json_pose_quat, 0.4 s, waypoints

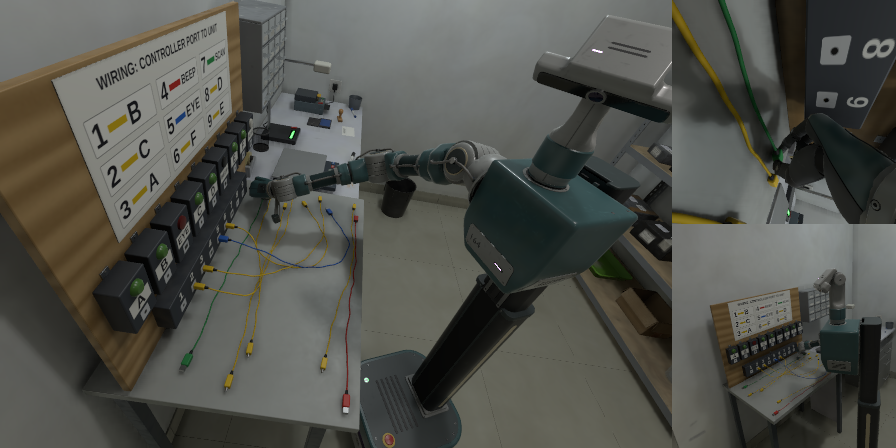R 466 -676 800, -27 -69 -67, 93 -37 0, 3, tips 15 34 124, 17 60 126, 7 44 68, -10 40 60, -21 41 55. Base. Camera 611 337 1562, -32 -69 -65, -94 30 15
{"arm": {"position": [0.466, -0.676, 0.800], "rotation": [0.228, 0.757, 0.514, -0.334], "gripper": 0.003, "thumb": [0.015, 0.034, 0.124], "index": [0.017, 0.060, 0.126], "middle": [0.007, 0.044, 0.068], "ring": [-0.010, 0.040, 0.060], "little": [-0.021, 0.041, 0.055]}, "base": [0.000, 0.000, 0.000]}

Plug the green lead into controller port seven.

{"arm": {"position": [0.454, -0.653, 0.835], "rotation": [0.235, 0.705, 0.583, -0.328], "gripper": 0.000, "thumb": [0.017, 0.048, 0.119], "index": [0.019, 0.046, 0.121], "middle": [0.007, 0.044, 0.065], "ring": [-0.010, 0.041, 0.057], "little": [-0.021, 0.041, 0.052]}}
